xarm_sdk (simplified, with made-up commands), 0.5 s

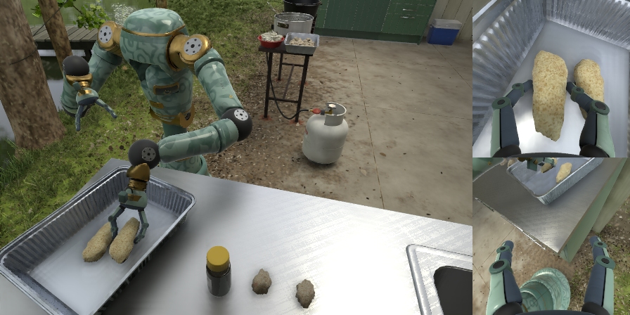R 338 18 1027, 42 68 -60, 76 -62 -17, 83, tips 0 -50 96, 0 49 97. L 546 297 944, 72 16 -68, 27 -96 6, 34, tips 0 21 96, 0 -24 97. Camera 766 658 1436, -70 -35 -62, -45 89 1
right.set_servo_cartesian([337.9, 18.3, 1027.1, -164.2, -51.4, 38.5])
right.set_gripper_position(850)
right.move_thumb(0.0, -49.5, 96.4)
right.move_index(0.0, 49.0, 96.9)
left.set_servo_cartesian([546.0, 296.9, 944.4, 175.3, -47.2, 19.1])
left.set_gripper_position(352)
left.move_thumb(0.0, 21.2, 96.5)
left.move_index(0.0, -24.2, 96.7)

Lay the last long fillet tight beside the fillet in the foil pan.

right.set_servo_cartesian([338.0, 18.4, 1027.1, -164.2, -51.4, 38.5])
left.set_servo_cartesian([547.4, 294.1, 925.1, 175.2, -47.3, 18.8])
left.set_gripper_position(399)
left.move_thumb(0.0, 24.3, 96.5)
left.move_index(0.0, -27.6, 96.7)
